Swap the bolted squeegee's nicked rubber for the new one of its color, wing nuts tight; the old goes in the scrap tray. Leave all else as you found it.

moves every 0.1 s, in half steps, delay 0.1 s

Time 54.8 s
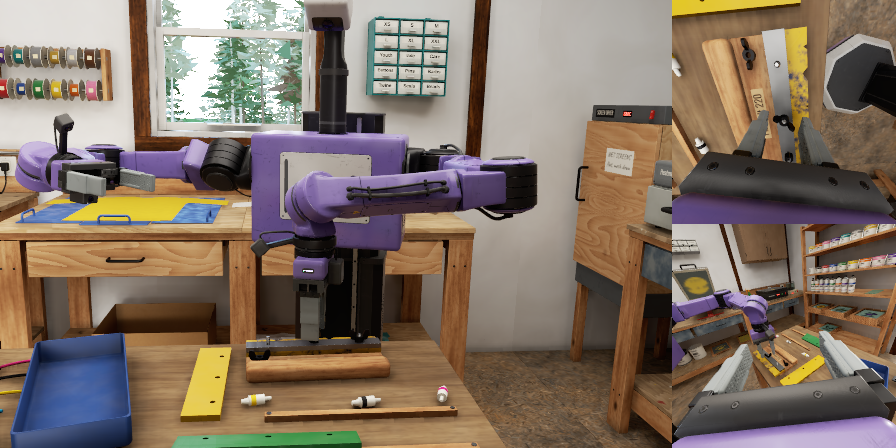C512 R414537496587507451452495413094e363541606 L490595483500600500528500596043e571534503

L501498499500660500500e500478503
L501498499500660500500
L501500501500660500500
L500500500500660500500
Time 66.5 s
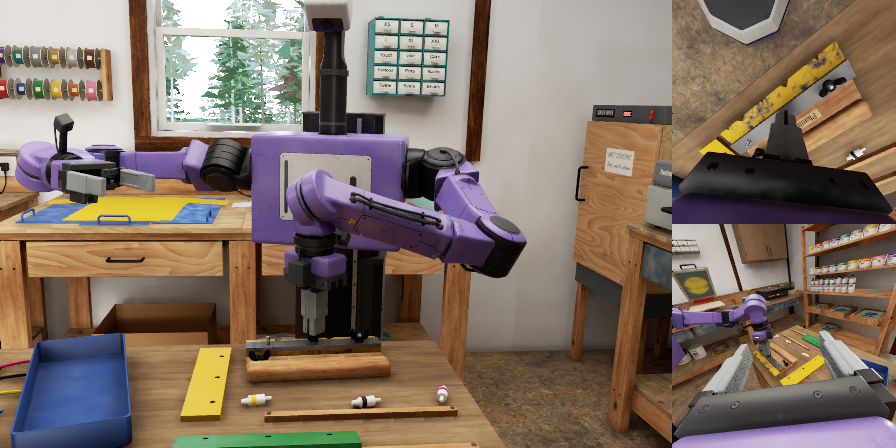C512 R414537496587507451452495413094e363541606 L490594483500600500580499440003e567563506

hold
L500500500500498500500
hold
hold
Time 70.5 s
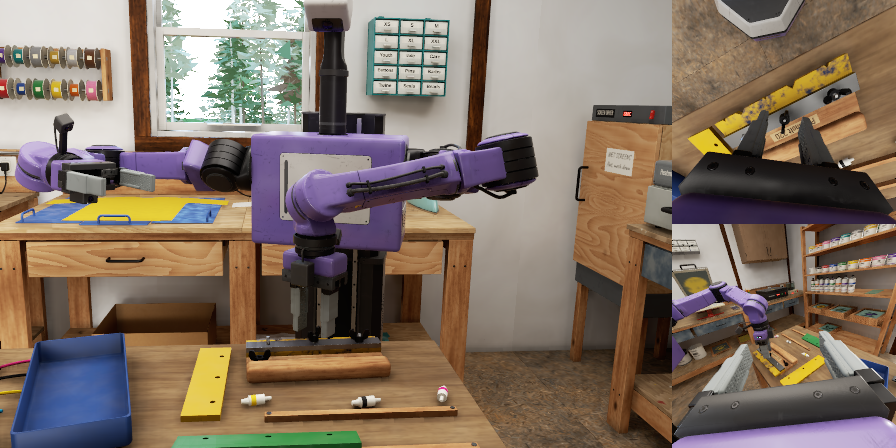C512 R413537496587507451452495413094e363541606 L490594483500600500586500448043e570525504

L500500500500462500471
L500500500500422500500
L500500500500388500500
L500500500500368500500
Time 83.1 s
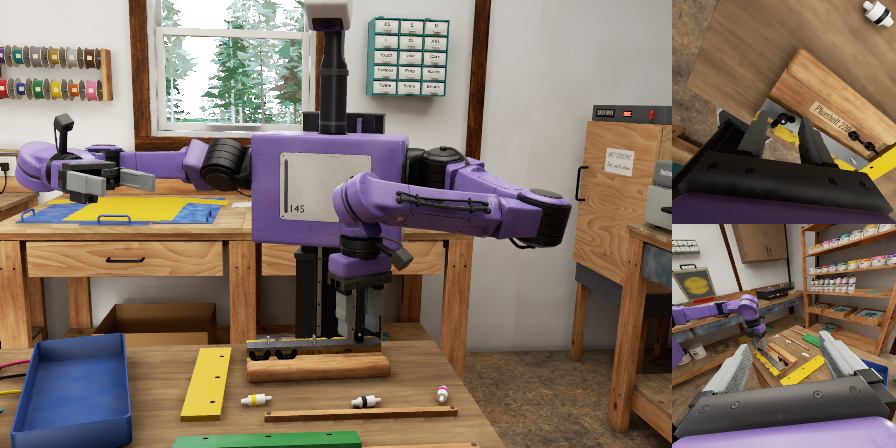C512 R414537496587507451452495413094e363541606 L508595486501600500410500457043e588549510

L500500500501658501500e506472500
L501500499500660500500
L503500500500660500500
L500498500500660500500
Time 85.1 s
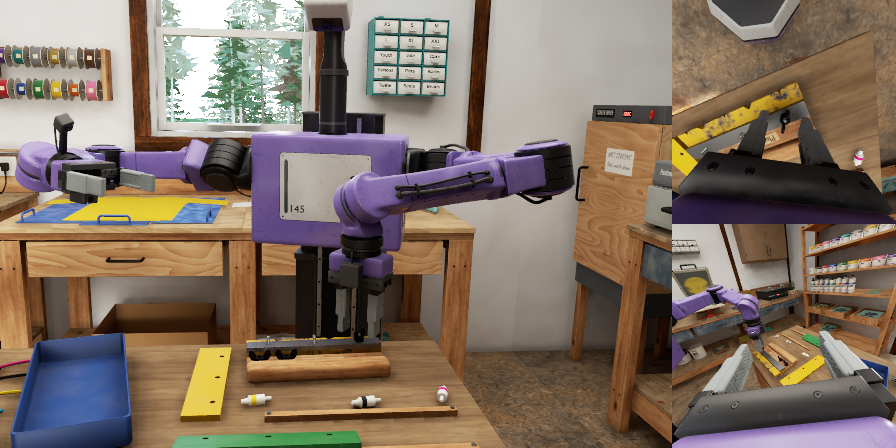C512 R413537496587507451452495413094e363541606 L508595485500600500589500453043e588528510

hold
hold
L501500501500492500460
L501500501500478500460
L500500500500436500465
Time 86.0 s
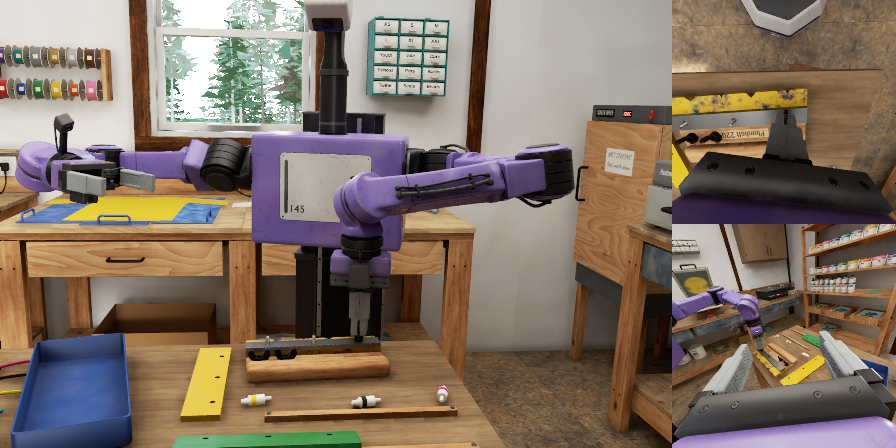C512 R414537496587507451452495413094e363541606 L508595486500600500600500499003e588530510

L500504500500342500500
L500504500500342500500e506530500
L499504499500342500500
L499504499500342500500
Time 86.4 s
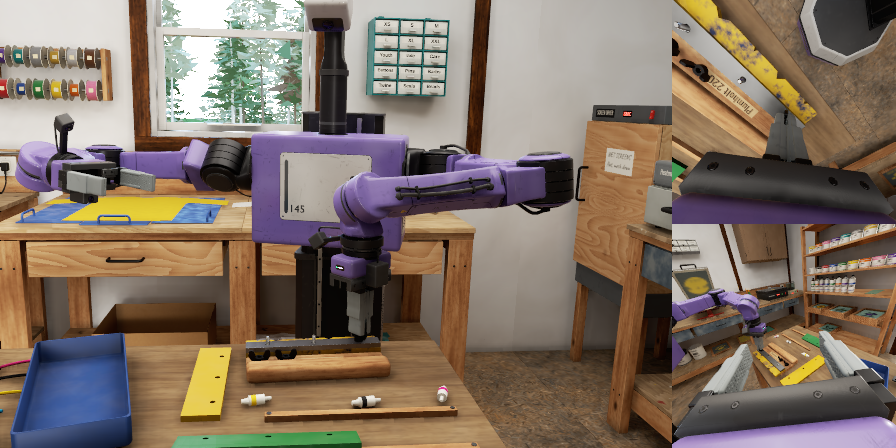C512 R414537496587507451452495413094e363541606 L509595486500600500565500576003e589533510

L499504499500342500500
L499504499499342501500
Re499500501 L499504499499340501500e501536501
L499504499500340500500
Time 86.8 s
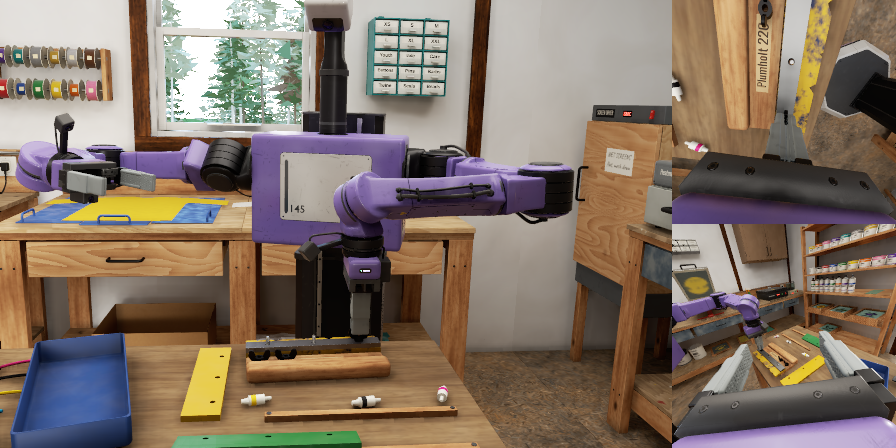C512 R414537496587507451452495413094e363541606 L509595486500600500482500598003e589538509

L499504499500342500500
L499504499500342500500
L499504499500342500500
L500504497500342500500e496538502
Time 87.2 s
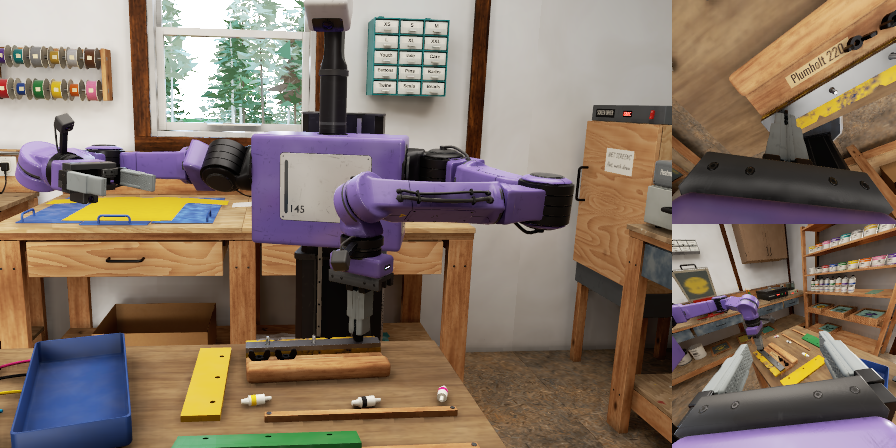C512 R414537496587507451452495413094e363541606 L508595486500600500412500548003e589543509

L500504497500342500500
L500504497500340500500
L500504497500340500500
L500504497500340500500e493544504
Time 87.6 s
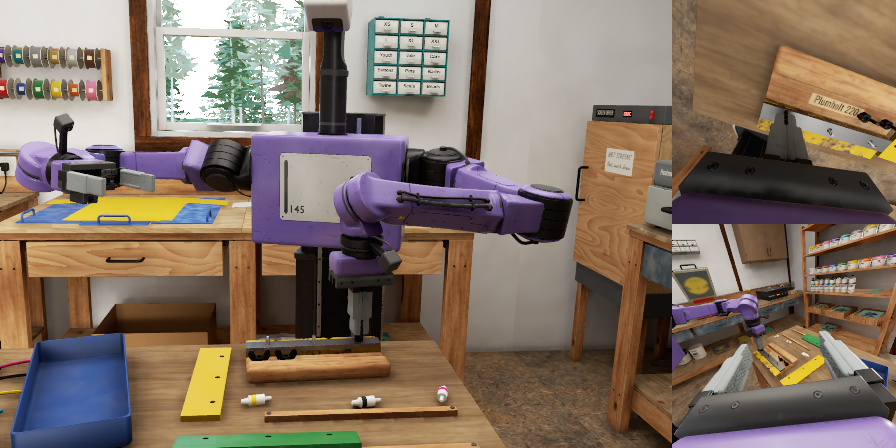C512 R413537496587507451452495413094e363541606 L508595486500600500407500462003e588548510

L500504497500342500500
L501504499500342500500
L500502500500342500500
L500500500500342500500
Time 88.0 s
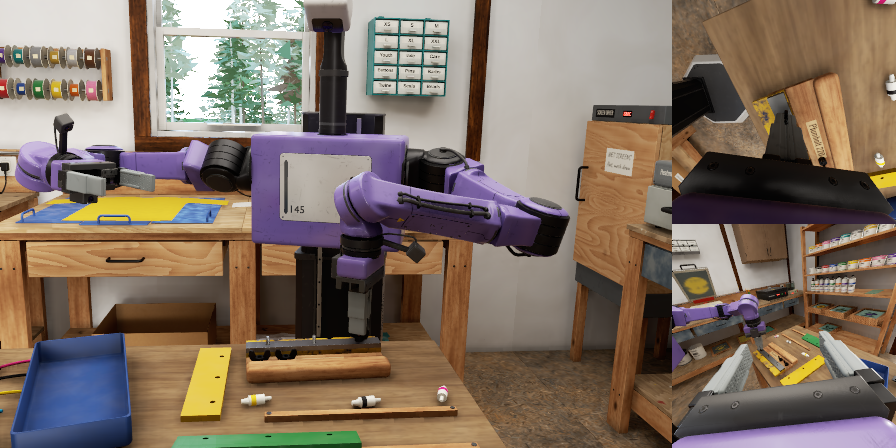C512 R413537496587507451452495413094e363541606 L508595486500600500471500404003e587555510

L500500500500340500500
L500500500500340500500
L499500501500350500500e483546509
L499500501500390500500
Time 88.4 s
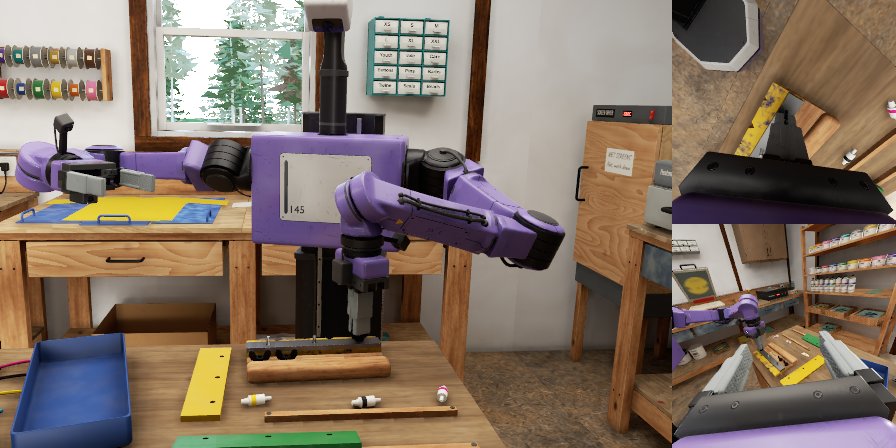C512 R414537496587507451452495413094e363541606 L508595485500600500556500417003e586561511

hold
hold
hold
hold
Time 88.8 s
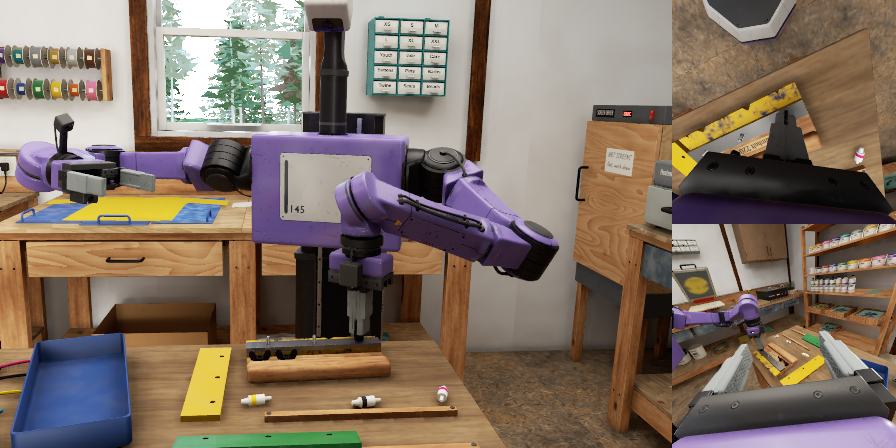C512 R414537496587507451452495413094e363541606 L508595486500600500588500452003e584565512

hold
L500500500501550501540
L500500500501600501500
L500500500500638500500
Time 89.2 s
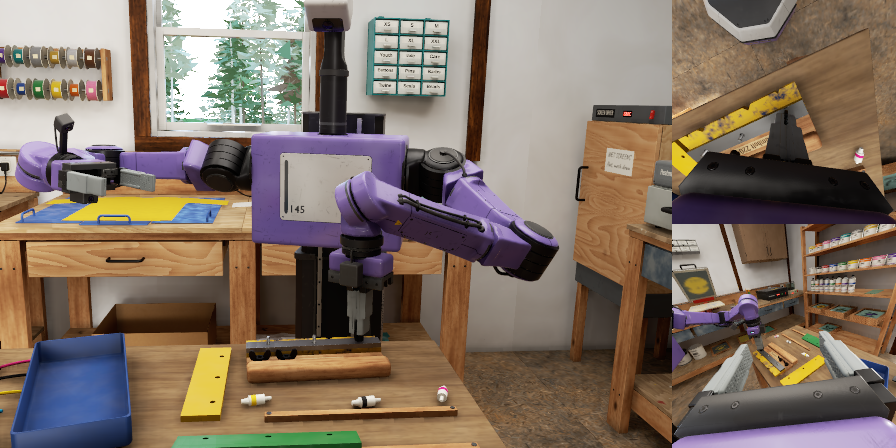C512 R414537496587507451452495413094e363541606 L508595486500600500586500448003e584565512

L500498500500652500500
L500498500500658500500
L500498500500660500500
L500500500500660500500
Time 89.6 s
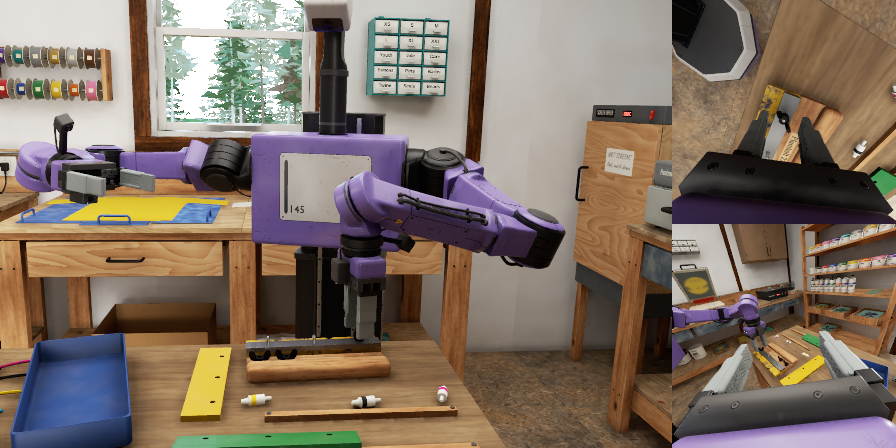C512 R414537496587507451452495413094e363541606 L508595486500600500522500402043e586558511

L500500500500660500500e511464497
L500500500500660500500
L500500500500660500500
L500500500500660500500
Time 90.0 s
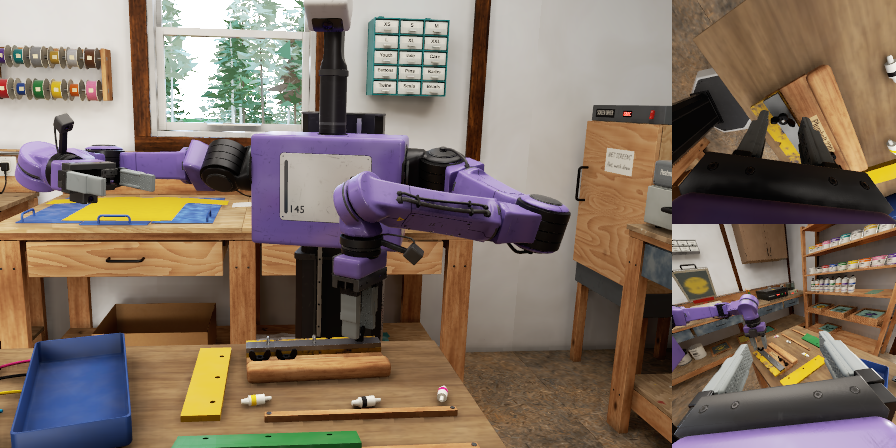C512 R413537496587507451452495413094e363541606 L508595486500600500437500422043e588552510

L500500500500658500500
L500498500500658500500e504470498
L500498500500660500500
L500498500500660500500
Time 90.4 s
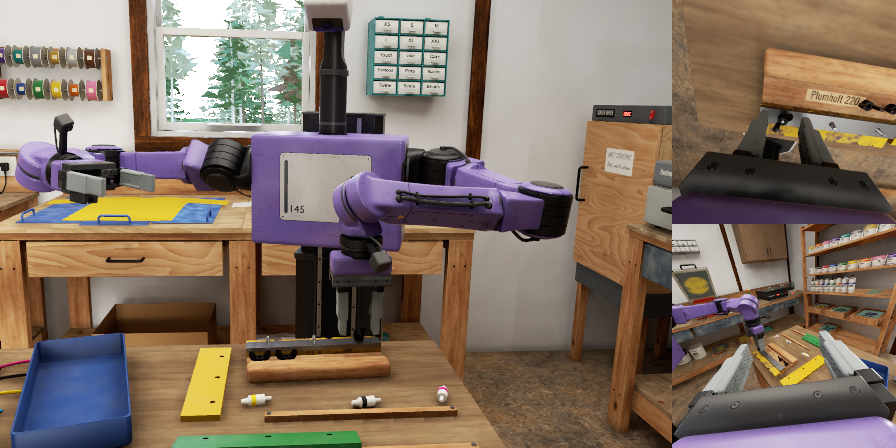C512 R413537496587507451452495413094e363541606 L508595486500600500400500500043e588545509

L500500500500660500500
L500500500500660500500
L500500500501660501500e500474500
L501500499500660500500
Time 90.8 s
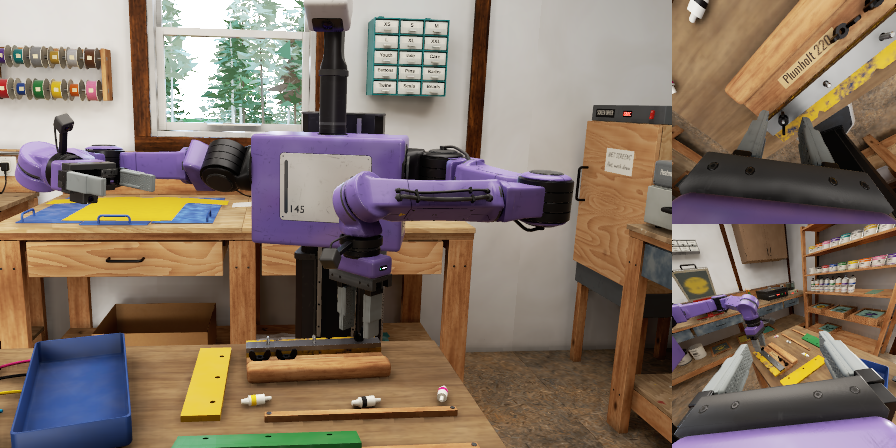C512 R414537496587507451452495413094e363541606 L508595486500600500438500578043e589540509

L501500499500660500500
L501500501500660500500
L500498500500660500500e497478500
L500498500500660500500
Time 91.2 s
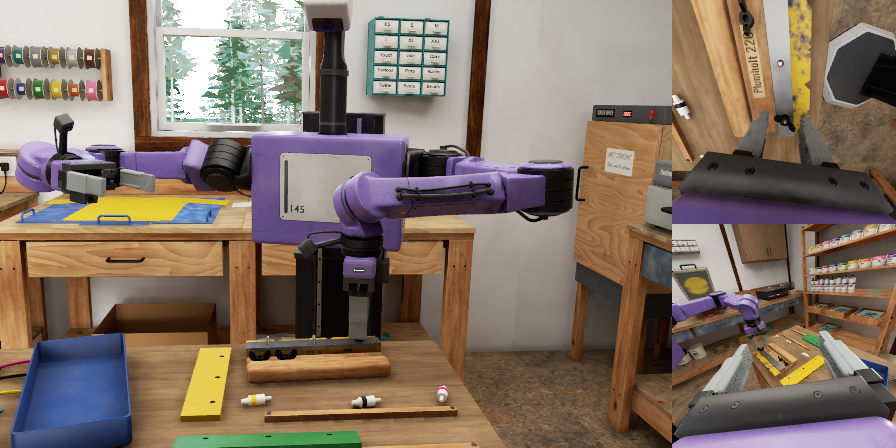C512 R414537496587507451452495413094e363541606 L508595485500600500523500597043e589536509

L500498500500660500500
L500500500500660500500
L500500500500660500500
L500500500500660500500
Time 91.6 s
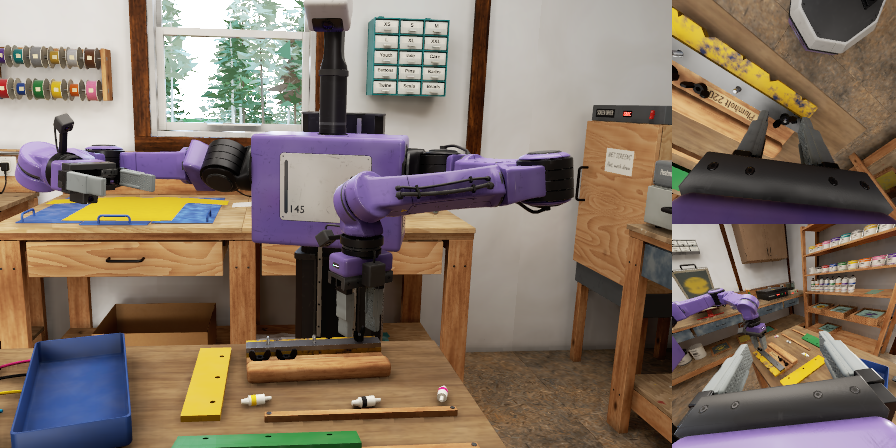C512 R414537496587507451452495413094e363541606 L508595485500600500590500543043e588532510

L500500500500652500500e499484501
L501500501500610500500
L500500500500562500500
hold
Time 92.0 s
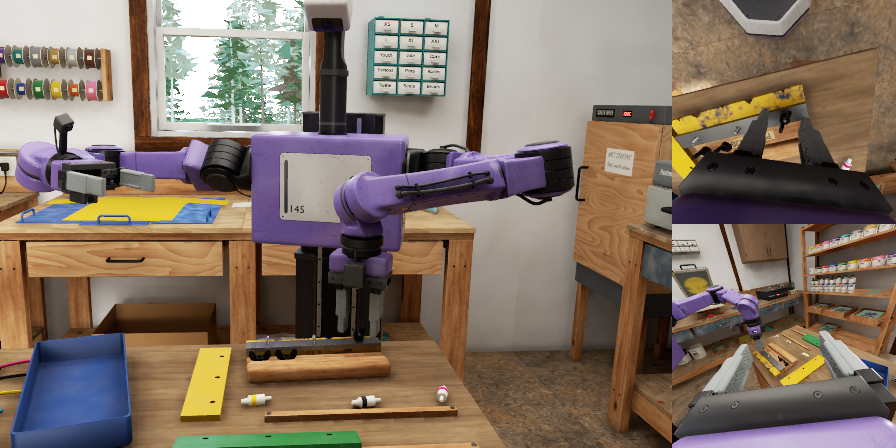C512 R413537496587507451452495413094e363541606 L508595486500600500593500462043e588528510

hold
hold
hold
L501500501500492500460
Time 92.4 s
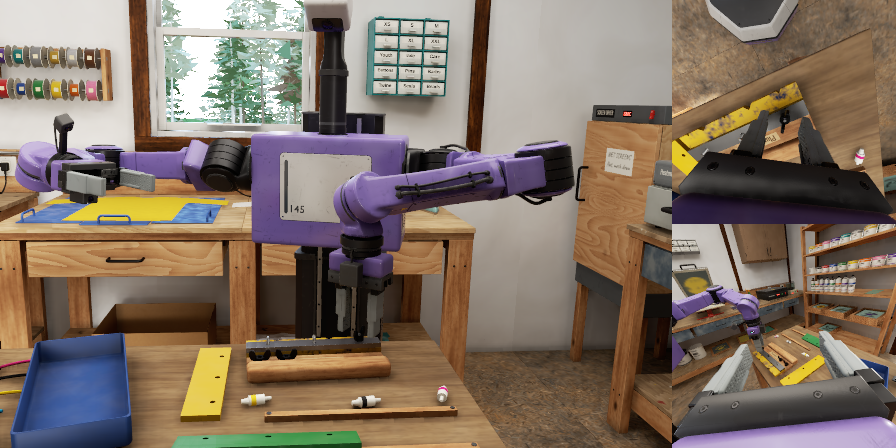C512 R413537496587507451452495413094e363541606 L508595486500600500588500452043e588528510

L501500501500478500460
L500500500500436500477
L500502500500394500500
L500502500500362500500
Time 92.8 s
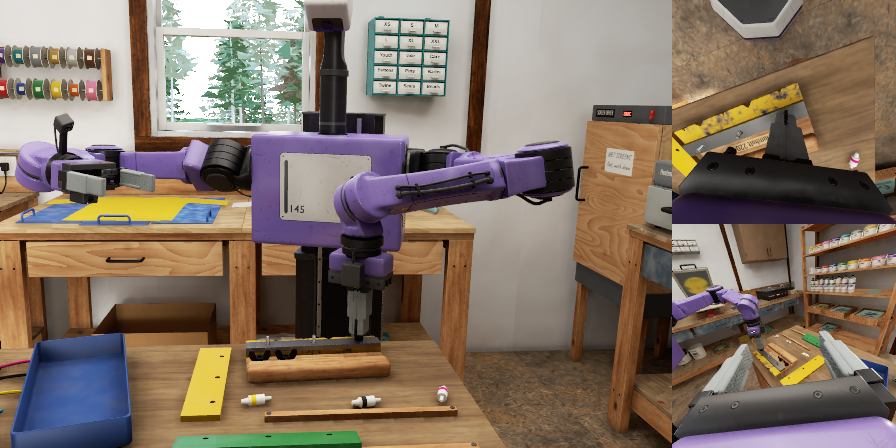C512 R414537496587507451452495413094e363541606 L508595486500600500593500464004e588528510

L500504500500348500500e504526498
L500504500500344500500
L500504500500342500500
L500504500500342500500
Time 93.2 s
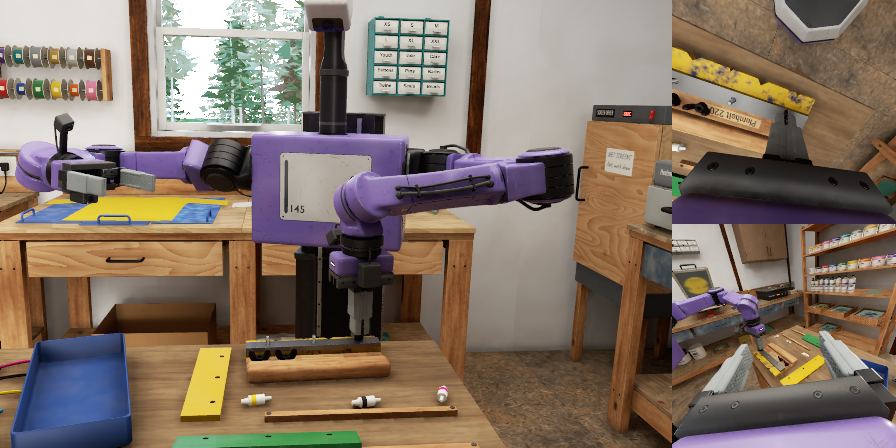C512 R414537496587507451452495413094e363541606 L509595486500600500591500541003e588532510

L497504500500342500500e501528499
L497504500500342500500
L499504499500342500500
Re500498500 L499504499500342500500e503534500
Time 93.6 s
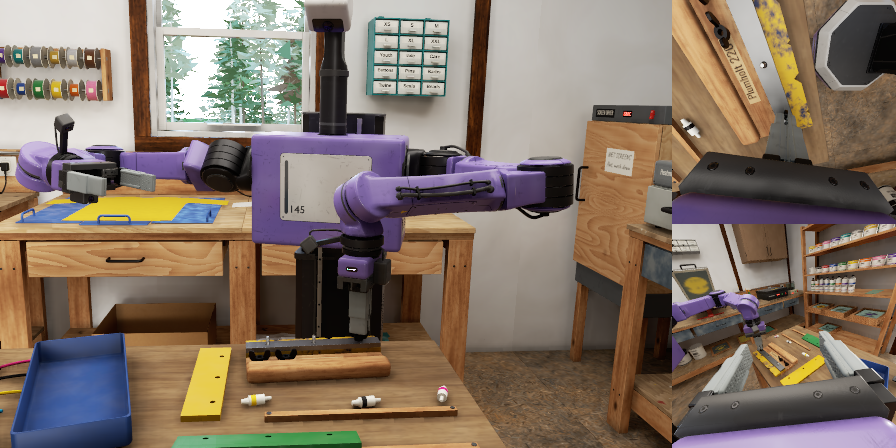C512 R414537496587507451452495413094e363541606 L509595486500600500526500597003e589535509

L499504499500340500500
L499504499500340500500
L499504499500340500500
L499504499500342500500e499538501
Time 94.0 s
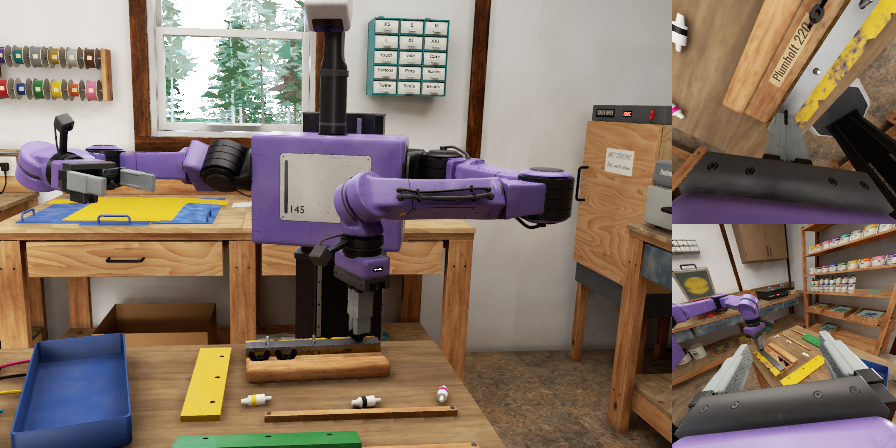C512 R414537496587507451452495413094e363541606 L509595486500600500441500581003e589540509

L499504499500342500500
L500504497500342500500
L500504497500342500500
L500504497500342500500
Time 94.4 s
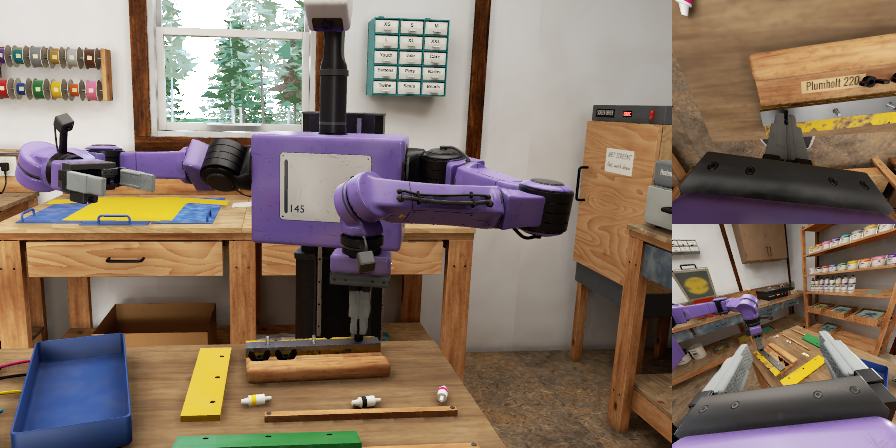C512 R413537496587507451452495413094e363541606 L508594486500600500400500506003e589546510

L500504497500340500500e496542504
L500504497500340500500
L501504499500340500500
L501504499500342500500
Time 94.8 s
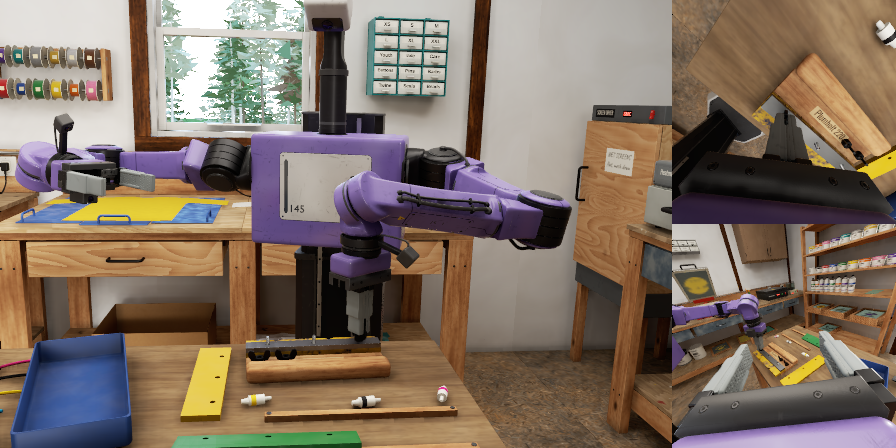C512 R413537496587507451452495413094e363541606 L508594486500600500433500426003e588551510

L500502500500342500500
L500500500500342500500
L501500501500342500500
L501500501500342500500e485546507
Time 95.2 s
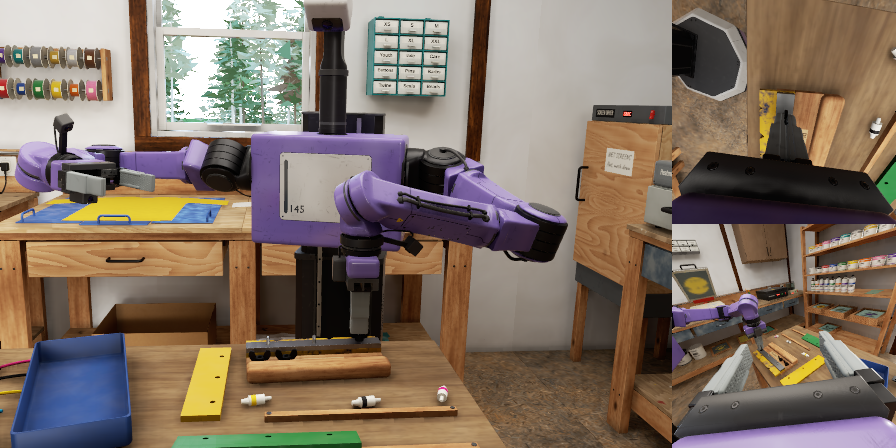C512 R413537496587507451452495413094e363541606 L508594485500600500515500401003e587557511

L501500501501350501500
L499500501501390501500
L500500500501438501500
L499500501500474500500
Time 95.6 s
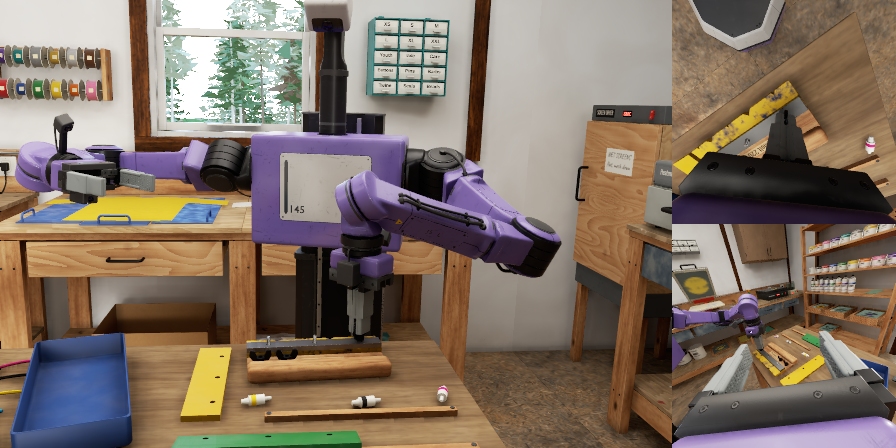C512 R414537496587507451452495413094e363541606 L509594486500600500582500443003e584564512

hold
hold
hold
hold
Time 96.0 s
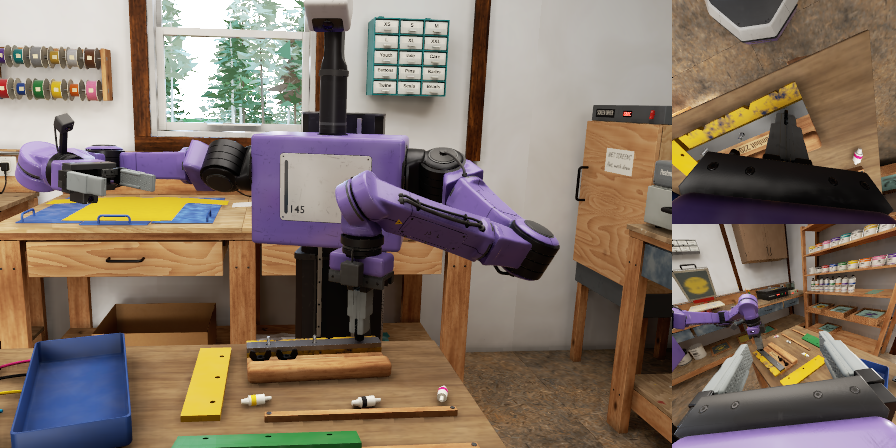C512 R414537496587507451452495413094e363541606 L508594486500600500588500453003e584565512

L500500500500550500540
L500500500500600500500
L500500500500640500500
L500498500500654500500
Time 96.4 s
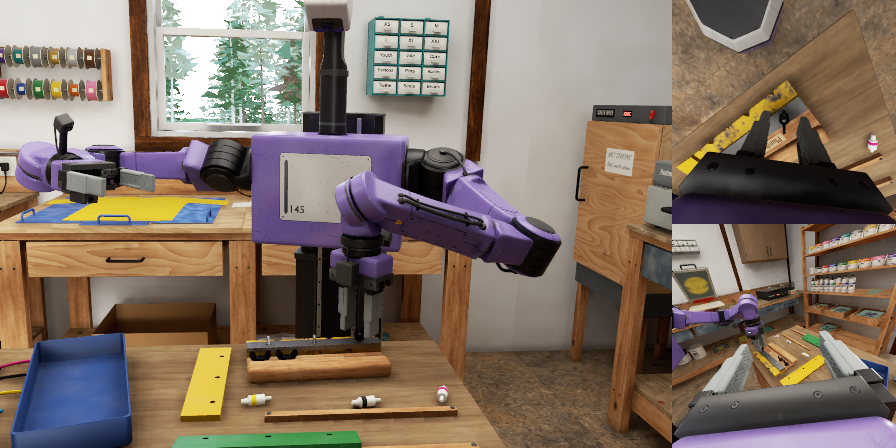C512 R413537496587507451452495413094e363541606 L508594486500600500569500428043e585563512

L500498500500658500500
L500498500500660500500e510466496
L500500500500660500500
L500500500500660500500
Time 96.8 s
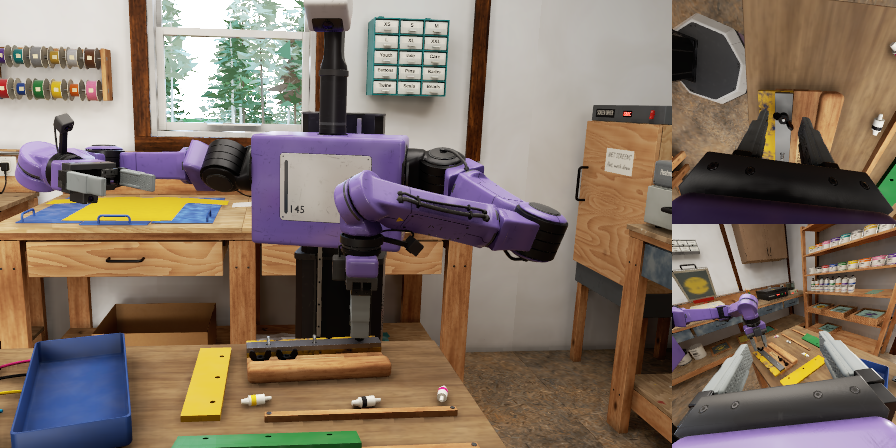C512 R414537496587507451452495413094e363541606 L508594486500600500488500401043e587556511

L500500500500658500500
L500500500500658500500
L500500500500660500500
L500500500500660500500
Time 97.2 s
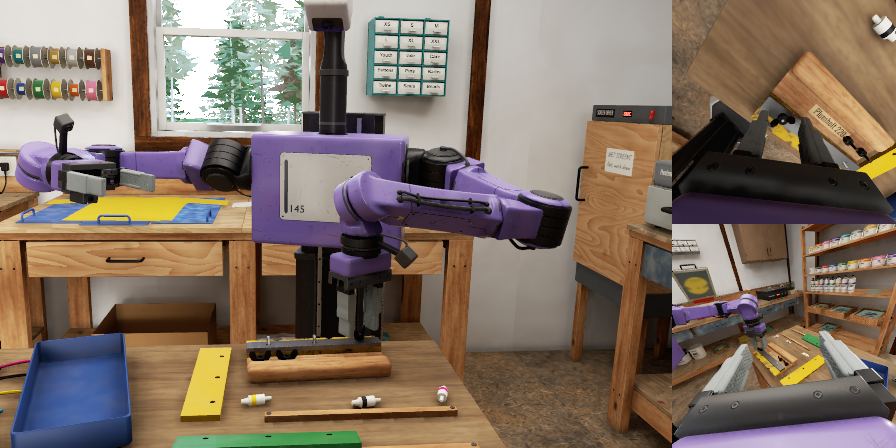C512 R414537496587507451452495413094e363541606 L508594486500600500415500447043e588550510

L500498500500660500500e504470498
L500498500500660500500
L500500500500660500500
L503500500500660500500
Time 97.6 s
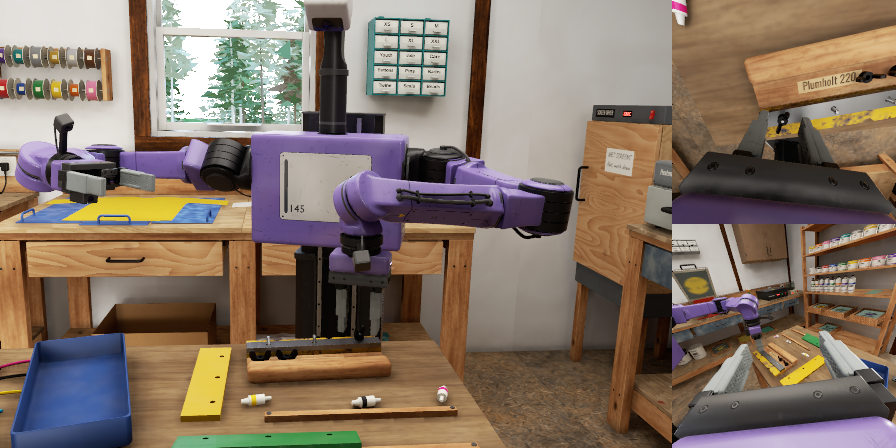C512 R414537496587507451452495413094e363541606 L508594486500600500406500534043e589545510

L500500500500660500500
L500498500500660500500
L500500500500660500500e500476500
L500500500500660500500
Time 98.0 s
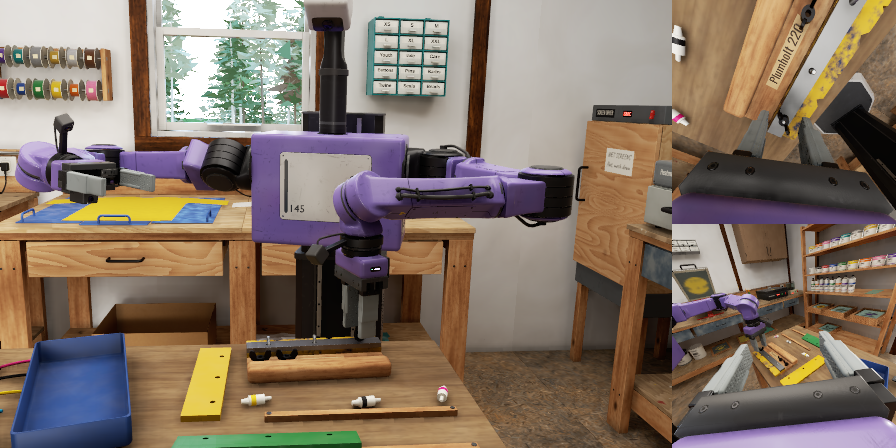C512 R414537496587507451452495413094e363541606 L508594486500600500468500595043e589539509

L500500500500660500500
L500498500500660500500
L500498500500660500500
L501500501500660500500e499478501
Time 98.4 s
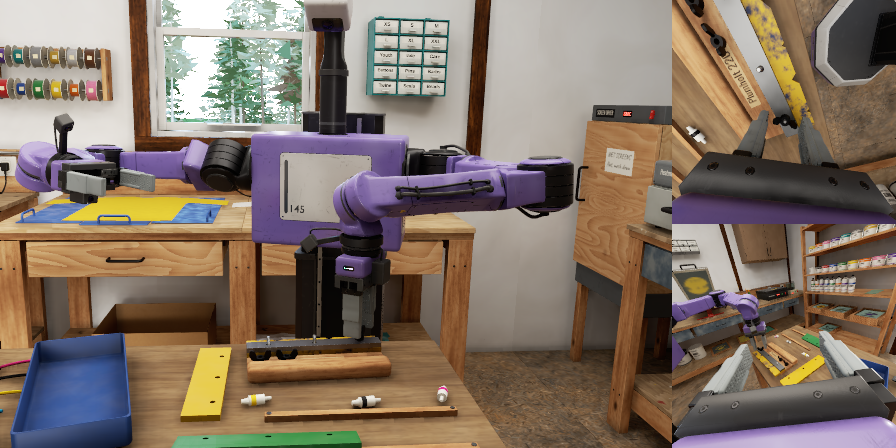C512 R414537496587507451452495413094e363541606 L508594486500600500554500584043e589534509

L500500500500660500500
L500500500500660500500
L500500500500660500500
L500500500500652500500
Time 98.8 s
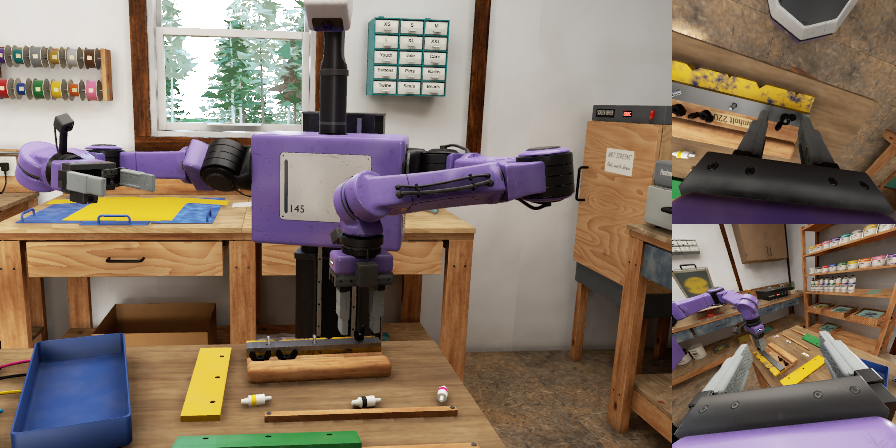C512 R414537496587507451452495413094e363541606 L508594486500600500599500511043e588530510

L500498500500610500500e499488501
hold
hold
hold
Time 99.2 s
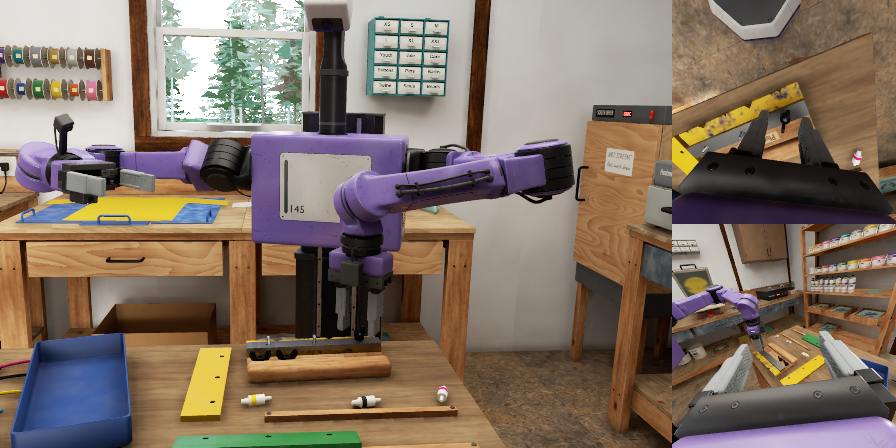C512 R413537496587507451452495413094e363541606 L508594486500600500589500454043e588528510

hold
hold
L500500500500492500460
L500502500500478500460
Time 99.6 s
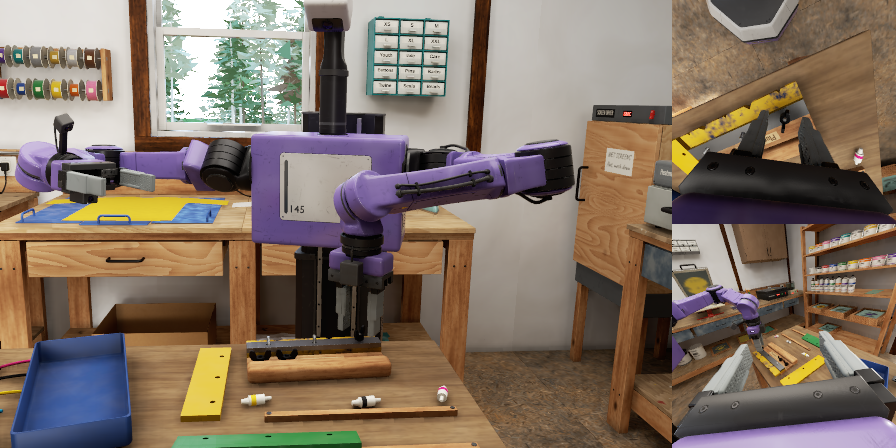C512 R413537496587507451452495413094e363541606 L508594486500600500588500453041e588528510

L500502500500438500474
L500502500500396500500
L500504500500364500500
L500506500500348500500e503530497
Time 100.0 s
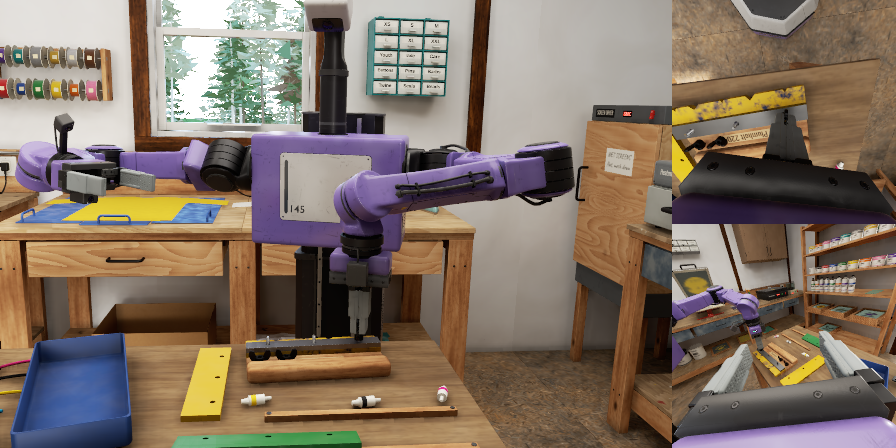C512 R414537496587507451452495413094e363541606 L508594486500600500599500488003e588529510

L500506500500342500500
L499506501501340501500
L499506501501340501500
L497506500501340501500
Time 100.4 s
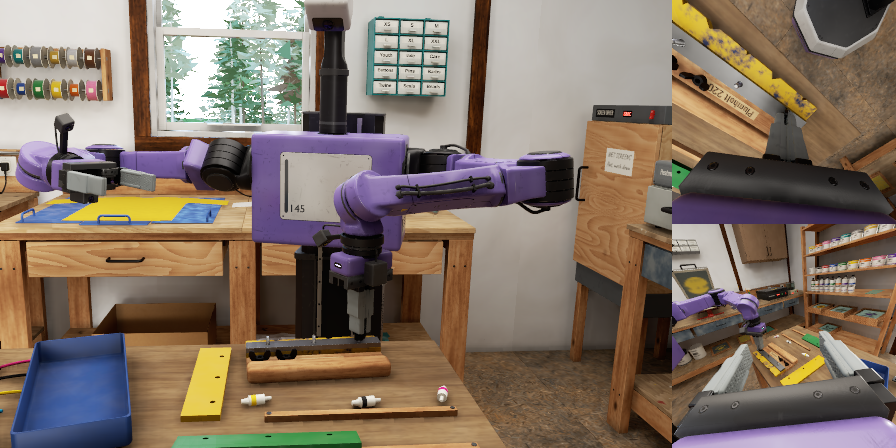C512 R414537496587507451452495413094e363541606 L509594486500600500573500568003e589532510

L497506500500340500500e501532499
L496506499500340500500
L497506497499340501500
L497506497499342501500
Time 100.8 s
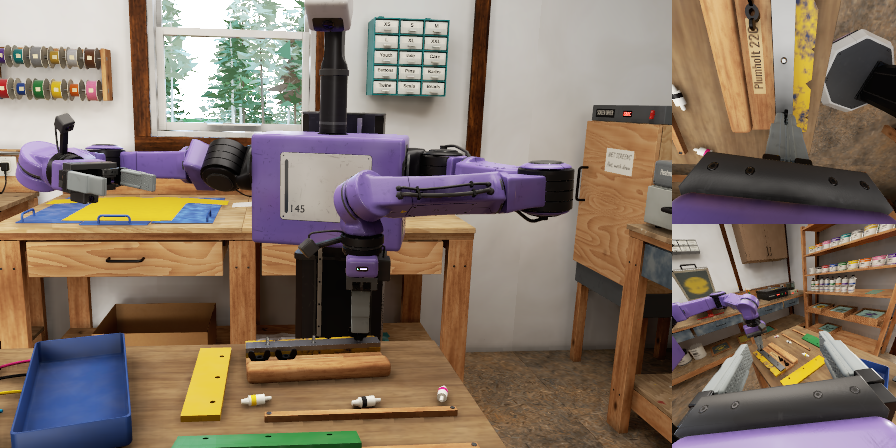C512 R414537496587507451452495413094e363541606 L509594486501600500493500600003e589536509

L497506497499342501500
L498506496499340501500e497538500
L498506496500340500500
L498506496500340500500
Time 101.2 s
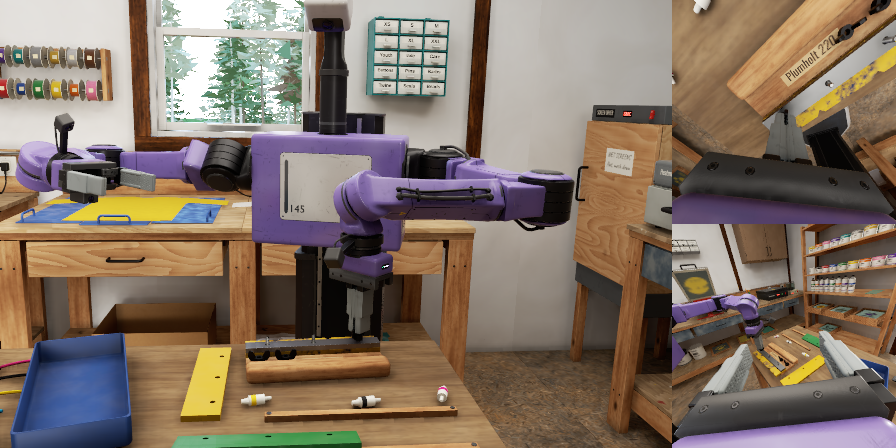C512 R414537496587507451452495413094e363541606 L508594486500600500418500558003e589541509

L500506497500340500500
L500506497500340500500e499542504
L500506497500340500500
L501506496500340500500
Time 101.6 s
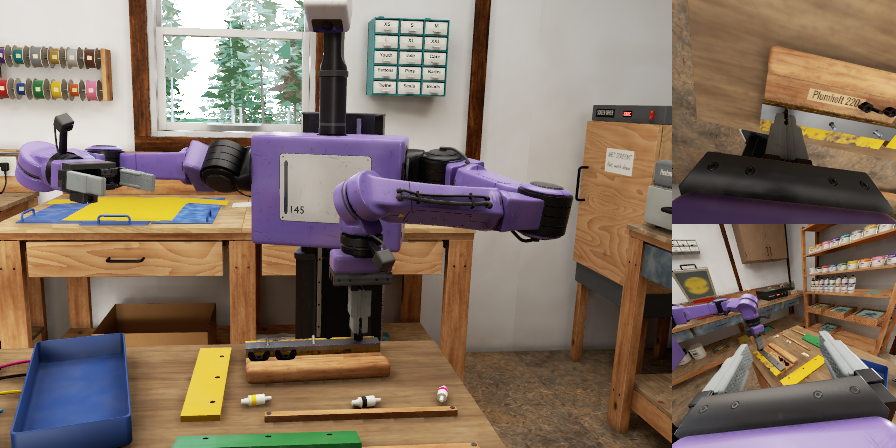C512 R413537496587507451452495413094e363541606 L508594486500600500404500473003e588546510

L503506497500340500500
L503506497500340500500
L501504499500340500500
L503504500501340499500e489544506
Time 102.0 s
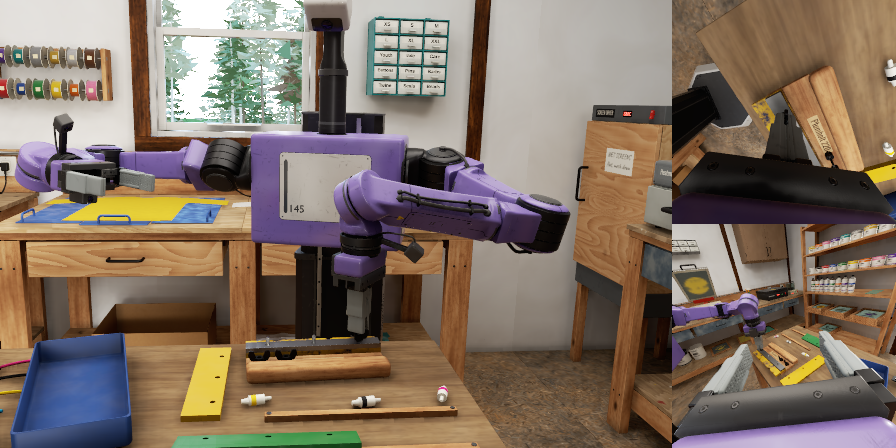C512 R413537496587507451452495413094e363541606 L508594486500600500460500408003e588553510

L503502500501340499500
L503500500501340499500
L501500501500340500500
L501500501500348500500
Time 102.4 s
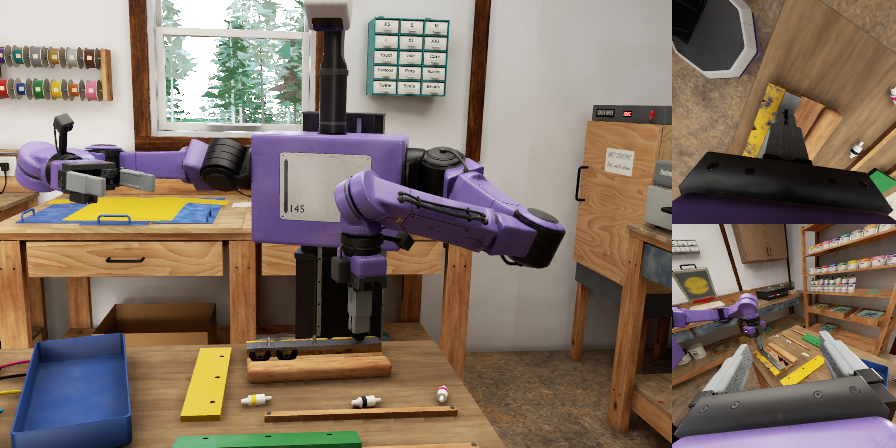C512 R413537496587507451452495413094e363541606 L508594485500600500546500411003e586559511

L500500500500390500500
hold
L499500501501476501500
hold
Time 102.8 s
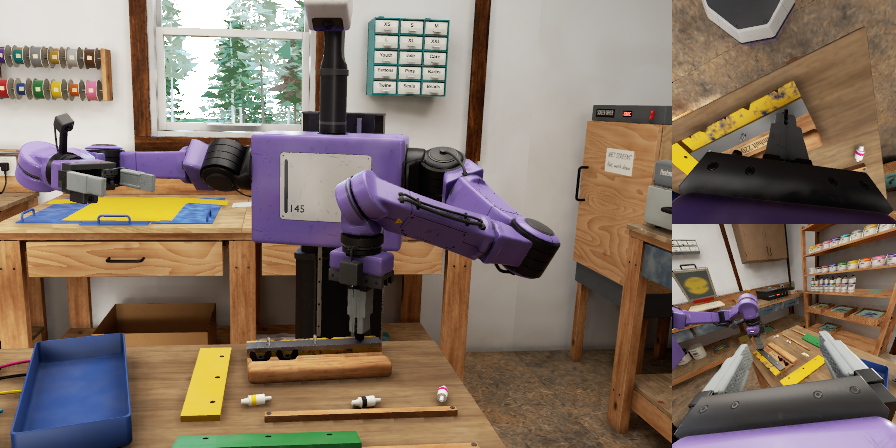C512 R414537496587507451452495413094e363541606 L509594485500600500587500451003e584564512

hold
hold
L500500500500550500540
L501500501500600500500
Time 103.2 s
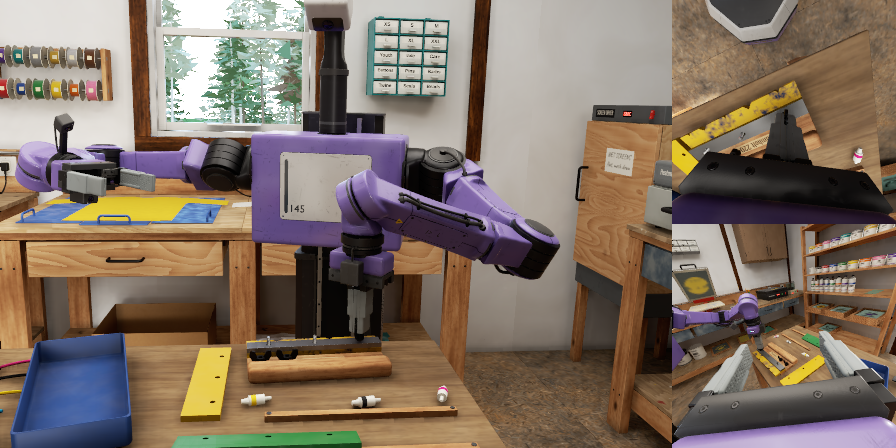C512 R414537496587507451452495413094e363541606 L508594486500600500588500452003e584564512

L501500501500638500500e514468494
L501500501500652500500
L500500500500658500500
L500500500500660500500
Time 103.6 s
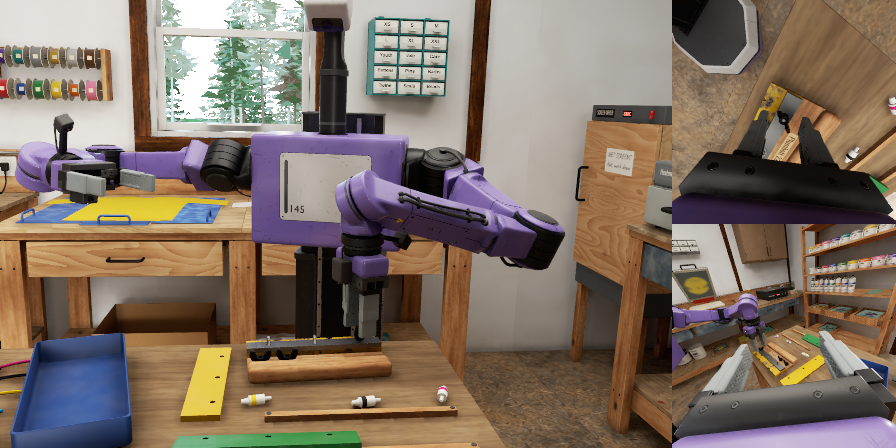C512 R413537496587507451452495413094e363541606 L508594486500600500533500406043e586560511

L500500500500660500500
L500500500500660500500
L500498500500660500500e508466497
L500498500500660500500
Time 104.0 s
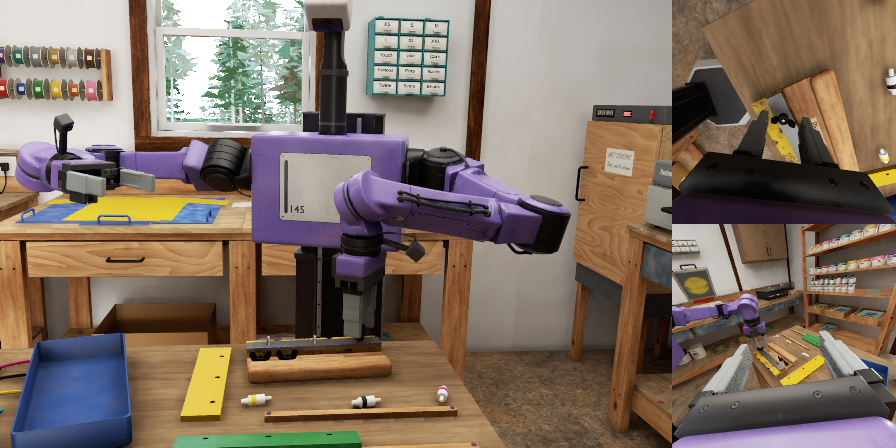C512 R413537496587507451452495413094e363541606 L508594486500600500446500416043e588553510

L500498500500660500500
L500500500500658500500
L500500500500658500500
L500500500500660500500
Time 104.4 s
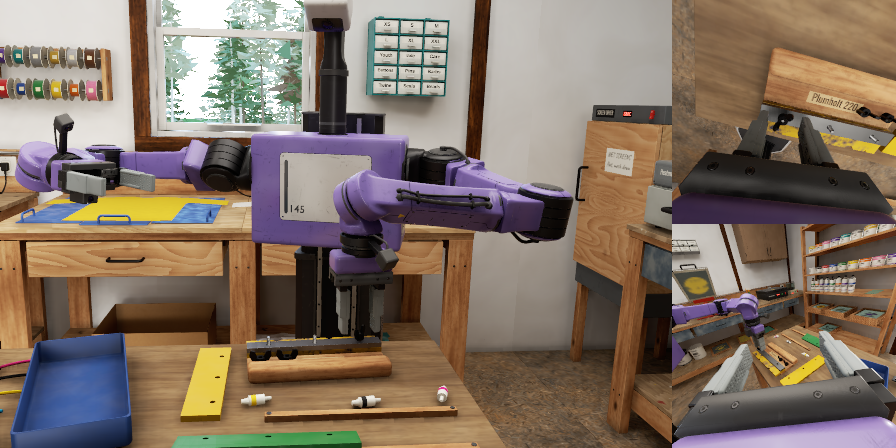C512 R414537496587507451452495413094e363541606 L508594486500600500401500489043e588547510

L500500500500660500500e501468499
L500500500500660500500
L500500500501660501500
L500498500501660501500e500474500
